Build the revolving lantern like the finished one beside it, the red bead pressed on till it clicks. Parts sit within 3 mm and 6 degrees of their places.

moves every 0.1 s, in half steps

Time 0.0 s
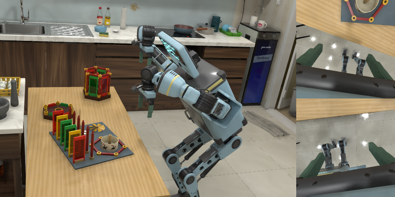C524 R516677771499600500460500592110e514660837 L519701652501600500460500592110e588667624

hold
R500496500 L500496500
R502490500e502490502 L500488500e494506496
R502480500e504478504 L502476502e492504496
R502470500e508466504 L502468500e492494498
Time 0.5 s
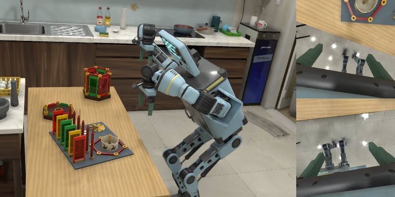C524 R517673771499600500460500592110e514657837 L520697652500600500460500592110e587667624

R500460502e510458502 L500460500e492484502
R500450500e510454500 L500452500e492478504
R500446500500500502500e508454498 L500448500e492474506
R500454500e508456500 L500454500e496472504
R500456500e508456502 L500456500498500502500e498468504
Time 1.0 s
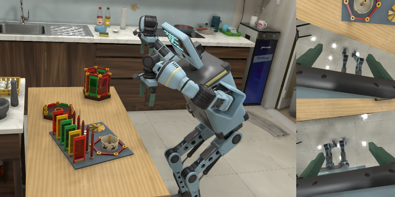C524 R517660771498600500460500592110e517645837 L520684652500600500460500592110e585661625

R500458500e506458500 L500458500e498468504
R500458500e506458500 L500458500500500500500e496468506
R500460500e506460502 L500460500e498468506
R500458500e506460502 L500458500e498466506
R500456500e506458500 L500456500e498464506
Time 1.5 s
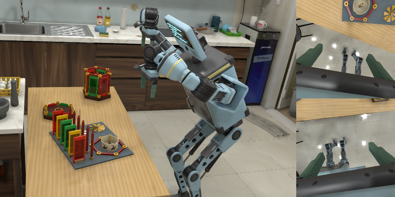C524 R517648771498600500460500592110e519633837 L520672652500600500460500592110e585652627

R500460500e506458502 L500460500e500464506
R500460500e506460502 L500460500e500464506
R500460500e506460502 L500460500e500466506
R502460500e506460502 L500458500e500464506
R502460500e504460502 L500460500e502462506
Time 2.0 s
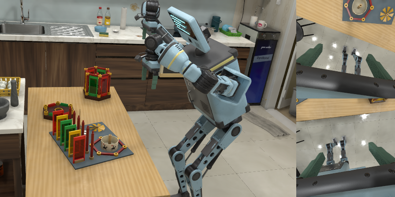C524 R517638771498600500460500592110e520622837 L520662652500600500460500592110e585642628

R500454500e506458500 L500454500e502458508
R500456500e506458500 L500456500e502460508
R500460500e506460502 L500460500e504460508
R500462500e506460502 L500462500e506460508
R500464500e506460502 L500464500e504462510
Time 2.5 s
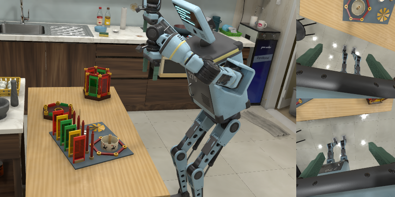C524 R517626771498600500460500592110e522610837 L520649652500600500460500592110e586630631

R498468498e508462504 L498470500e506462510
R496478498e508468504 L498480500e506468510
R496492498e502482502 L498494498e502486506
R496500498500500498500 L498502498500500498500
hold
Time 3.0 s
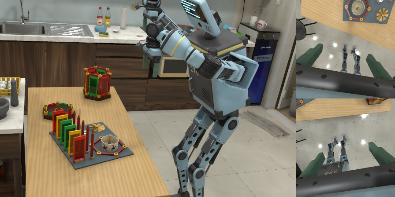C524 R516622771500600500460500592110e523604837 L519647652501600500460500592110e586624633

L500500500500500500500
hold
hold
B500500501
B502499506
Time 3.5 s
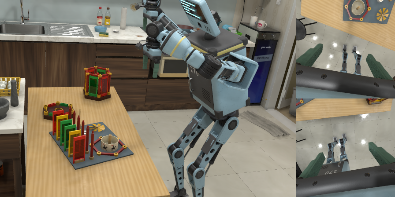C524 R516622770499600500460500591110e523604837 L520646652500600500460500591110e586625633

B505497515
B509495526
B512494535
B515492544
B517491552
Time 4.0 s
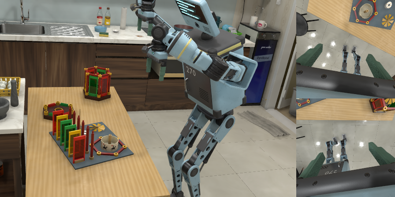C524 R508622757499600500448500586110e509604826 L526646640500600500448500586110e594625630

B519490559
B522489565
B524488571
B525488575
B526488578
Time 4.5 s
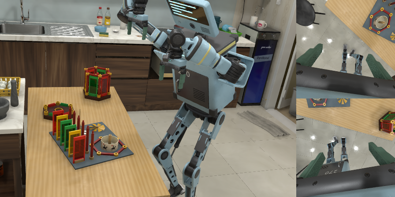C524 R498622727500600500428500569110e481604795 L546646618500600500428500569110e613625626

B527487580
B527487580
B527487580
B527487578
B525488575
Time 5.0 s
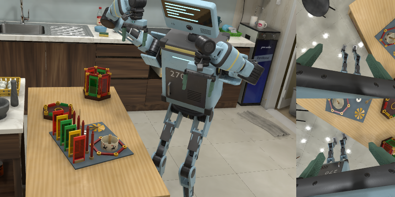C524 R496622690500600499411500545110e459604750 L574646601500600500411500545110e636624628

B523489571
B522489566
B520490559
B517491552
B515492544
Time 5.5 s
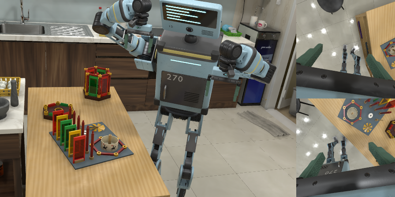C524 R502622662500600500403500523110e453604711 L598646593500600500403500523110e653624635

B512494536
B509496526
B505497517
hold
hold
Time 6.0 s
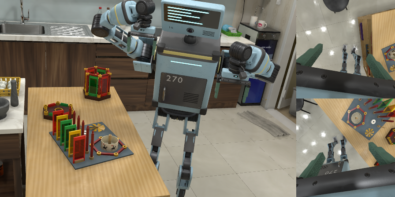C524 R505622654500600499401500516110e453604696 L606646592500600500401500516110e659624638

hold
hold
hold
hold
hold
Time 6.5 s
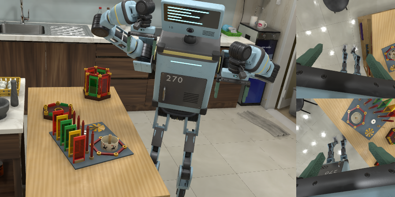C524 R505622654500600499401500516110e453604696 L606646592500600500401500516110e659624638

hold
R490502502500504500500
R478508505500508500500
R460530510500516500500
R445554515500522500460
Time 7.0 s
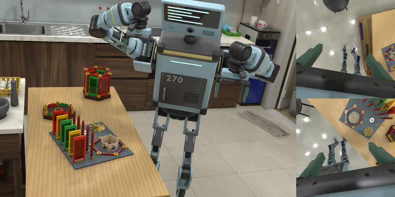C524 R499627656500600499403500525110e449607699 L606646592500600500401500516110e659624638

R435568517500526500460e450546548
R435574517500526500460e452548552
R437576517500526500462e454554554
R437578515500524500500e460556552
R437582515502524500500e466556552
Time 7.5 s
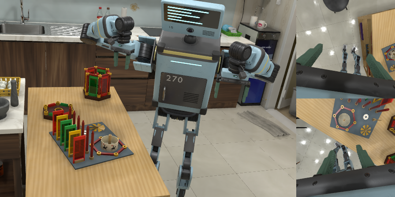C524 R481648660500600499412500547052e436621713 L606646592500600500401500516110e659625638

R439580515500524500500
R439580517500524502500
R441580517500524502500
R443582515500524500500
R443582515500522500500
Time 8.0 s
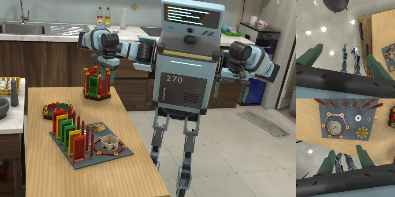C524 R465670665500600500425500566052e430636727 L606646592500600500401500516110e659624638

R443584515500522500500
R443584515500522500500
R445584515500522500500
R447586513500522502500
R449588512500520502500
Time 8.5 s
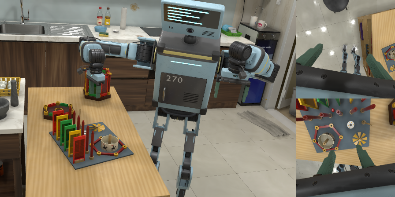C524 R451691668500600500439500579052e429646740 L606646592500600500401500516110e659625638

R453588512498520500500
R455590512498518500500
R461592512500516500500
R472592507500512500500
R484588503
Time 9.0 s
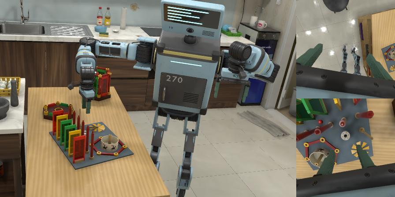C524 R440719671500600500452500588052e430649746 L606646592500600500401500516110e659625638

R494582502500502502500
R498576502
R500556500
R500534500498500500500
R502516500
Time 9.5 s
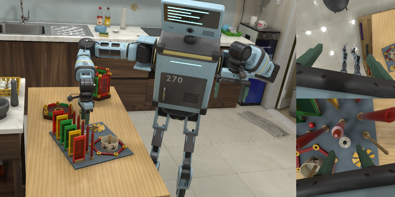C524 R439734671499600500453499588052e429650741 L606646592500600500401500516110e659624638

hold
hold
R504510500
R508522500
R506532500
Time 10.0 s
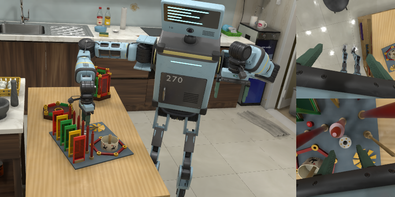C524 R440737671499600500453500588052e429650740 L606646592500600500401500516110e659625638

R502536498
R500540500
R500540500
R500542500
R500540500
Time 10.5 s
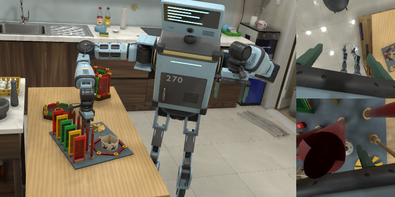C524 R440748671499600500453500588052e429652735 L606646592500600500401500516110e659625638

R500532500
R500522500
R500512500
hold
hold
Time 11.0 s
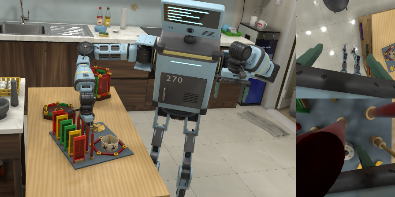C524 R440753671499600500453500588052e429653732 L606646592500600500401500516110e659624638

R500500500500500498478
hold
hold
hold
hold
hold
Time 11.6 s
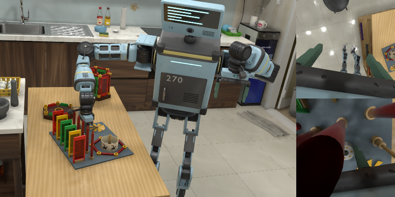C524 R440753671500600500453500588039e429653732 L606646592500600500401500516110e659625638

R500486500
R500470500
R500446500
R500424500
R498406500
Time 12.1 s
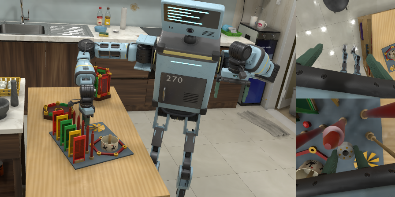C524 R440739671500600499453501588039e429651738 L606646592500600500401500516110e659624638

R496398504500504500500
R483402519500512500500
R470414535502522500500
R458438550502530500500e511502566
R453460556500534500500e513510565
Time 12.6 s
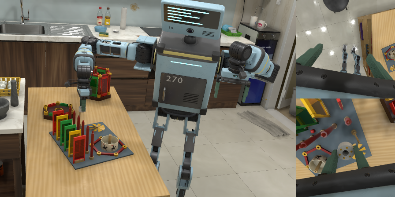C524 R433717680500600500470500595039e431649753 L606647592500600501401500516110e659625638

R453480558500538500500e517512559
R453490556500538500500
R451504558502536500500
R449506556500536500500
R451510558500536500500
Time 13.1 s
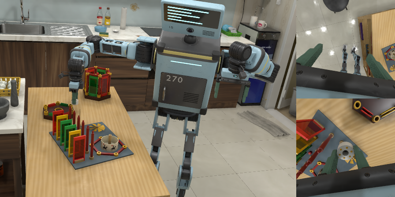C524 R420716696501600499504501600039e436651769 L606646592500600500401500516110e659624638

R451514558500538500500
R451518558500538500500e518506533
R451522558500536500500e517508531
R451526558500536500500e515508525
R451528556500536502500e513504521
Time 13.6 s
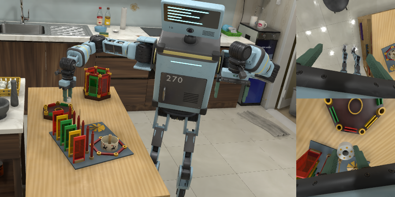C524 R407722712501600499539500592039e441652778 L606646592500600500401500516110e659624638

R451532556500536502500e513508519
R451536558500538500500e511508516
R451542558500538500500e509508512
R453546556500536500500e502512502
R458554550500530500500
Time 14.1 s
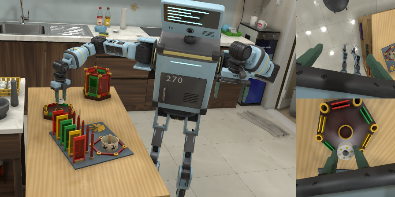C524 R394734727501600499568500574039e443654781 L606646592500600500401500516110e659625638

R466556540500524502500
R479544523500514502500
R494532508500506500500
R500516500500502500490
R500504500
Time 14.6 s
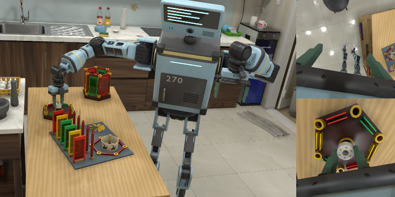C524 R390743731501600499574500567038e442656779 L606646592500600500401500516110e659625638

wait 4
R502502500
R502508500
R502510500
R502510498e498508496
R502510498e498508496
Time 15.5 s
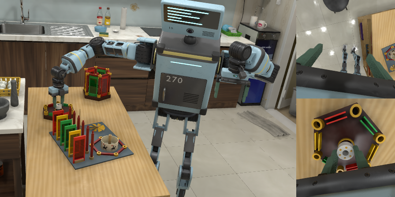C524 R391745731501600499574500567038e441657779 L606646592500600500401500516110e659625638

R502510500e500506500
R502508500
R502510500
R500512502
R498508498
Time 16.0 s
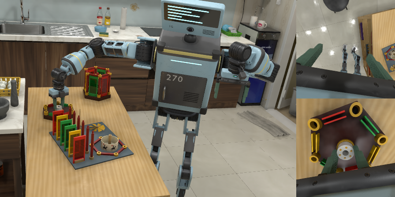C524 R391747731501600499574500567038e441658778 L606647592500600501401500516110e659624638

R500510500
R500510500
R500504500
hold
hold
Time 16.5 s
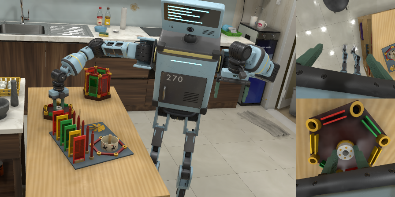C524 R391749731501600499574500567038e441658777 L606646592500600500401500516110e659624638

R500500500500500500512
hold
hold
hold
hold
R500490500
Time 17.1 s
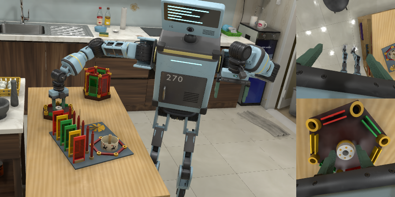C524 R391749731501600499574500567050e441658777 L606646592500600500401500516110e659624638

R500476500
R506458494
R515444485e511490520
R530438467502502500500e511490518
R544438450502504500476
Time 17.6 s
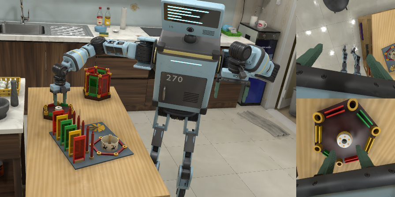C524 R394737728501600499575500566050e443655781 L606646592500600500401500516110e659624638

R553442437500504500500
R559448433500506500500
R561454431500506498500e489496482
R563458429500506498500e487498479
R563462429500506498500e483502469
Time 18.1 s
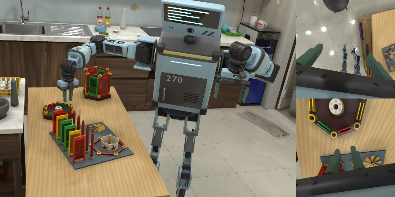C524 R410723710500600499578500562026e441653778 L606647592500600501401500516110e659625638

R565466427500506500500
R565472427500506500500
R563478427502506498500
R555490437502506498500
R544504452500504500500
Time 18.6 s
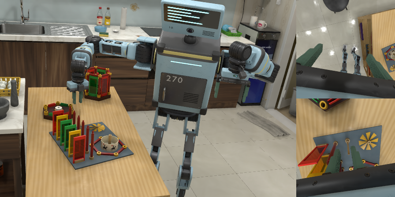C524 R425716692500600500581500558026e435651766 L606646592500600500401500516110e659625638

R527514471
R512520489
R502516498
R498508500
hold
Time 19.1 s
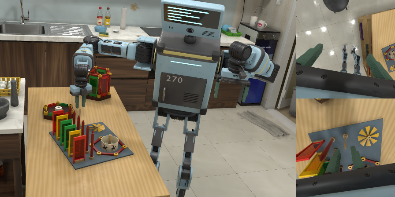C524 R430719687500600500582500557026e433650762 L606646592500600500401500516110e659625638

hold
R500502500
R500512500
R500526500
R500538500e496508494
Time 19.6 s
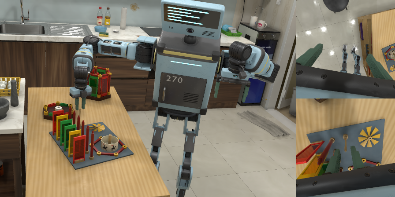C524 R430723687500600500582500557026e433650761 L606646592500600500401500516110e659625638

R500542498
R500538498
R500530502
R500516502
hold
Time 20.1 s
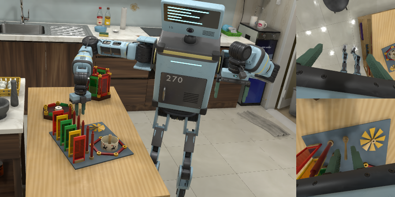C524 R430731687500600500582500557026e432651759 L606646592500600500401500516110e659624638

hold
R500498500500502500474
hold
hold
hold
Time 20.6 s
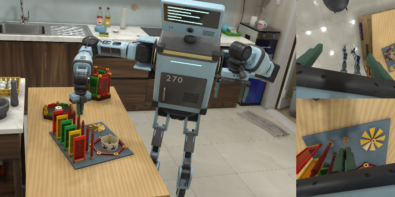C524 R430731687500600500583500556005e432651759 L606646592500600500401500516110e659624638

hold
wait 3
R500488500
R500474500
R496464502
R490460510
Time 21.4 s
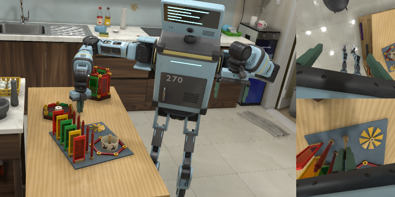C524 R430726687500600500582500557005e433651761 L606646592500600500401500516110e659624638

R471460531
R452462552
R441466567e527510563
R437472573e529514559
R433480575
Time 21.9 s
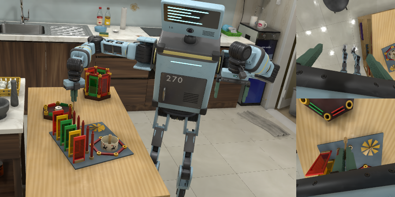C524 R417716701500600500583500556005e439652774 L606646592500600500401500516110e659625638

R433484575
R434488577
R432492577e517502527
R433498575e515508521
R437504571
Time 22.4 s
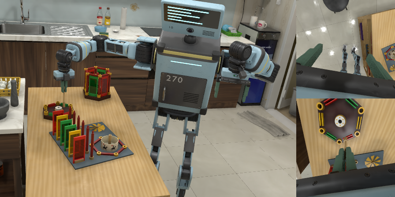C524 R399714722501600500583500556005e444653783 L606646592500600500401500516110e659624638

R449512558
R462518542
R479524521
R494522506
R500512500
